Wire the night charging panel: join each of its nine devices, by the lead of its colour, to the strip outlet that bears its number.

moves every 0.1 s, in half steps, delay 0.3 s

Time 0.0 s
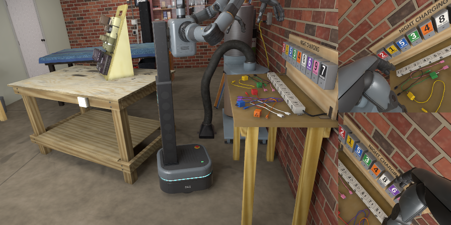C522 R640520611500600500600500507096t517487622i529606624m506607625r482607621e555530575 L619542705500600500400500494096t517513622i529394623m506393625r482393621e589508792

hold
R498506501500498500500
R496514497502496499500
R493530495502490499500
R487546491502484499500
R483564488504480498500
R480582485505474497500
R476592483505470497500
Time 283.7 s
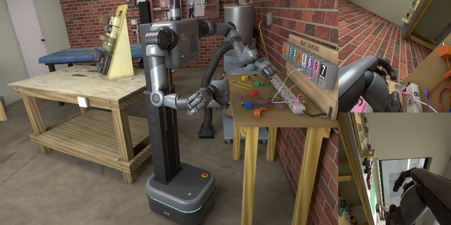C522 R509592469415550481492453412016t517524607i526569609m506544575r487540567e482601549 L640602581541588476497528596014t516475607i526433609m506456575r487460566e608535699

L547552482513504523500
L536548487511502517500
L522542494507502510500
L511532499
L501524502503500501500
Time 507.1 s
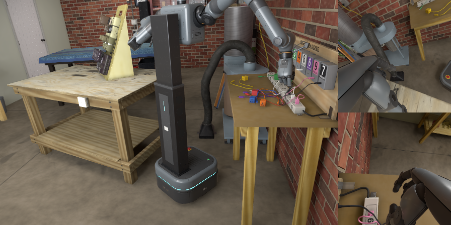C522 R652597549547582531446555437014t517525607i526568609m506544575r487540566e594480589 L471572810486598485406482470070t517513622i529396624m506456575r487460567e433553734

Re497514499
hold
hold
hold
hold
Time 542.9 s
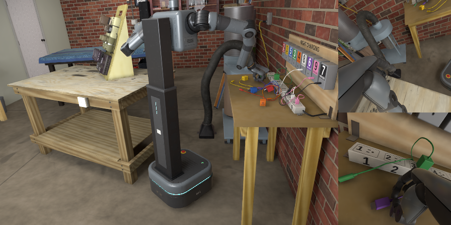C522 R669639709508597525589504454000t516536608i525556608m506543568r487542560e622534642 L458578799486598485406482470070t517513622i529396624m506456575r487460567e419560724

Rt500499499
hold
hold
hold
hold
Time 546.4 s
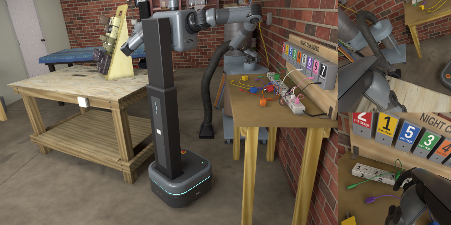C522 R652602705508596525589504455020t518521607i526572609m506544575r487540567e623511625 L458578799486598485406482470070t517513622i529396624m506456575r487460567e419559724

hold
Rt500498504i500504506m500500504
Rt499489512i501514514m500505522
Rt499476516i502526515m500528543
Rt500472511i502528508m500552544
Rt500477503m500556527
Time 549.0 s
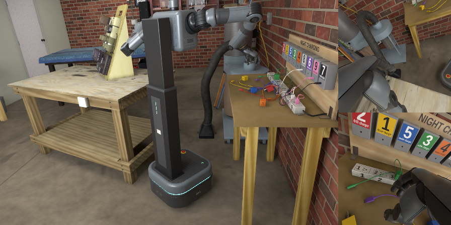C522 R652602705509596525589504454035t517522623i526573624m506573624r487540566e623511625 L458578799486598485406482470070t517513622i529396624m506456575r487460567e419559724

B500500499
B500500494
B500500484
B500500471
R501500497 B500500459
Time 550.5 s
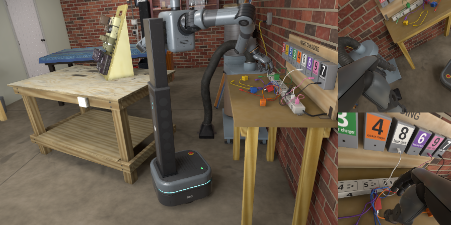C522 R654602640518596519563504422044t517517623i526577625m506577624r487540567e598511582 L514578806481598492402482511070t517513622i529396624m506456575r487460567e446559750

B500500436
B500500444
R501500502 L498500501 B500500453
B500500462
B500500474
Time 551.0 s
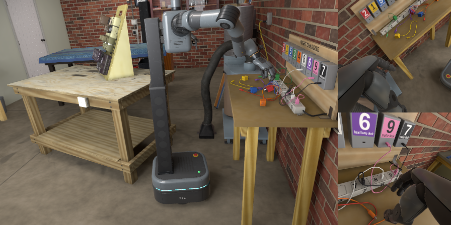C522 R639602598523596513538504408044t517517623i526577625m506577624r487540567e566511556 L553578796480598497409482538070t517513622i529396624m506456575r487460567e474559763

L499500503 B500500485
R502500504 L497500504
hold
hold
hold
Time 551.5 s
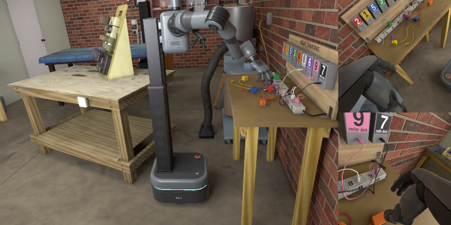C522 R633602586524596511530504405044t517517623i526577625m506577624r487540567e556511551 L563578791480598499413482546070t517513622i529396624m506456575r487460567e482559765

hold
R500500500496496502500
R500502500492492506500
R500502500487486511500
R501504502480480514500
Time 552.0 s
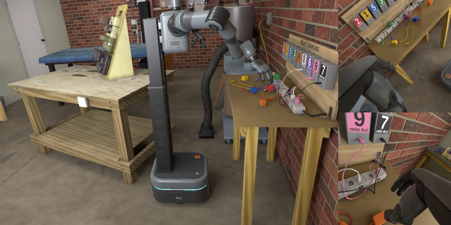C522 R633602587523597511531503405044t517517623i526577625m506577624r487540567e557511552 L563578791480598499413482546070t517513622i529396624m506456575r487460567e482559765

R499506503474472519500
R499508503467466525500
R500508504465464528500
R500510504462464532500e539496535
R500512504463466533500e542494540
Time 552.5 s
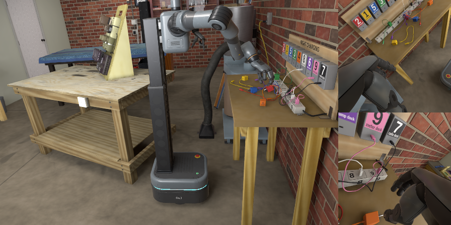C522 R632604587509599496548492413044t517517623i526577625m506577624r487540567e560511554 L563578791480598499413482546070t517513622i529396624m506456575r487460567e482559765

R500512504463466533500e541496543
R500518504463468533500
R502528508464470535500
R503536510466472534500
R503542512469476533500
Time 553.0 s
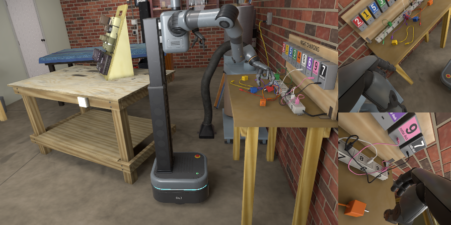C522 R631606587487591461577485438044t517517623i526577625m506577624r487540567e571510564 L563578792480598499413482546070t517513622i529396624m506456575r487460567e482559765

R504542513474480528500
R503540512480484523500
R502528508487490515500
R502518504493494508500
hold
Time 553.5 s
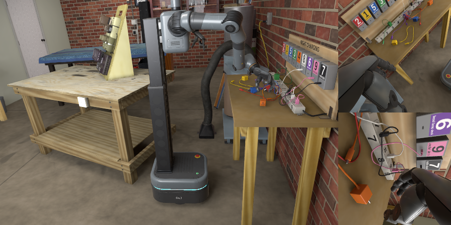C522 R632616589474570433592496461044t517517623i526577625m506577624r487540567e580517578 L563578792480598499413482546070t517513622i529396624m506456575r487460567e482559765

hold
R498500501500500500500
hold
hold
R500496500
R500494500
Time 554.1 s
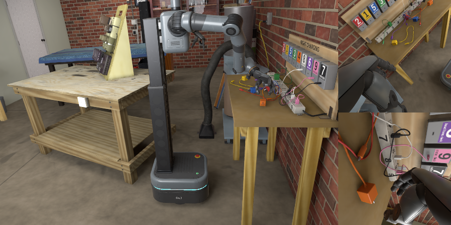C522 R632619589473564429593500464044t517517623i526577625m506577624r487540567e582522582 L563578791480598499413482546070t517513622i529396624m506456575r487460567e482559765

R500492500e501488502
R500492500
R500492500
R500494500
hold
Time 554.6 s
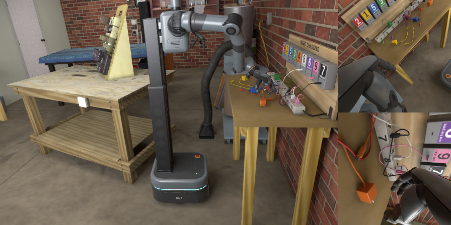C522 R632618589473565429593500464044t517517623i526577625m506577624r487540567e582520582 L563577791480598499413482546070t517513622i529396624m506456575r487460567e482559765

hold
hold
B500500502
B500500510
B500500522
R501498502 L498500501 B500500536
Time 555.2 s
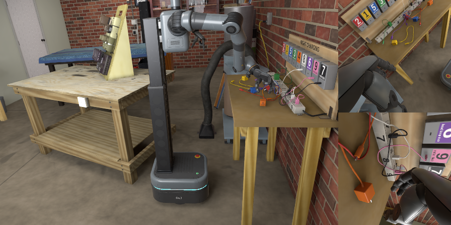C522 R632617589473565429593500464044t517517623i526577625m506577624r487540567e582519582 L563578791480598499413482546070t517513622i529396624m506456575r487460567e482559765

B500500546
R500498504 L497500504 B500500555
B500500562
L498500501 B500500568
R500500500 L497500499 B500500573
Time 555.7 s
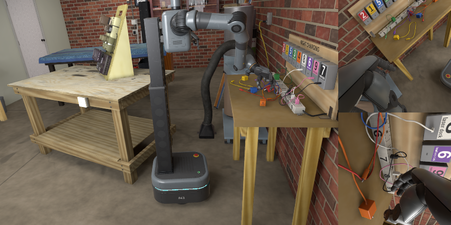C522 R642617608483565426597500477044t517517623i526577625m506577624r487540567e593519594 L546578799480598496407482533070t517513622i529396624m506456575r487460567e469559762

B500500577
R499500503500498500500 B500500580
B500500580
B500500577
B500500573
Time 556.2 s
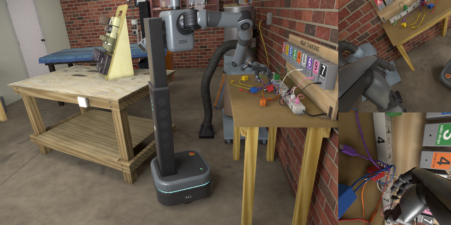C522 R652617644502565424600500502044t517517623i526577625m506577624r487540567e607519616 L512578806482598492402482510070t517513622i529396624m506456575r487460567e450559752

R501500497 B500500567
B500500561
B500500552
R501500497 L502500499 B500500543
B500500532
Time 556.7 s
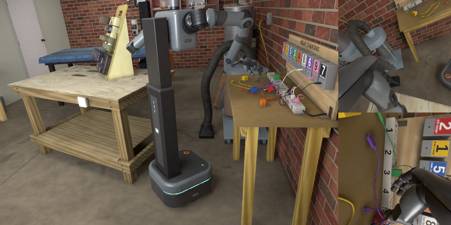C522 R653617690524564428595500532044t517517623i526577625m506577624r487540567e619519653 L471578803485598486403482481070t517513622i529396624m506456575r487460567e426559731

R501500497 B500500520
R501500497500502500500 L503498501 B500500509
R503500496 L504498500
hold
hold
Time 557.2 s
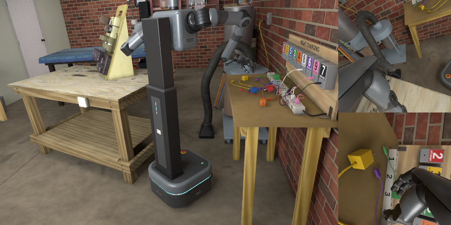C522 R649617706532564430591500541044t517517623i526577625m506577624r487540567e620519666 L457578799487598485406483470070t517513622i529396624m506456575r487460567e419559723

hold
hold
R499500494497500504500
R499500485492498511500
R498498472487496520500
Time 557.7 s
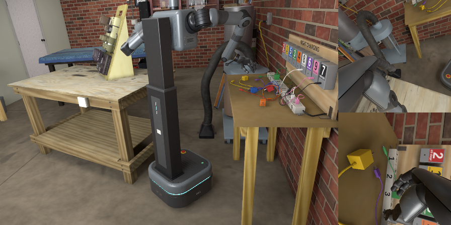C522 R650617706532564430591500541044t517517623i526577625m506577624r487540567e620519666 L458578799486598485406482470070t517513622i529396624m506456575r487460567e419559723

R496496460483494528500
R494496447477492540500
R494498436473490549500
R493498430472488552500e510468457
R492496428475484554500
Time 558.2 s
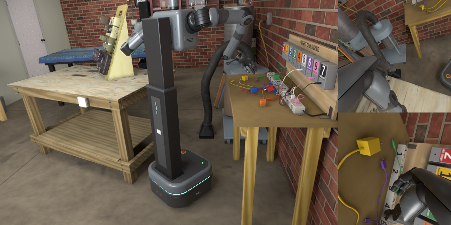C522 R648616697521560423586525543044t517517623i526577625m506577624r487540567e622515659 L458578799486598485406482470070t517513622i529396624m506456575r487460567e419559723

R489496427478482555500
R490496425479482557500
R491494427483480557500
R491494427488478557500
R488496426491476560500
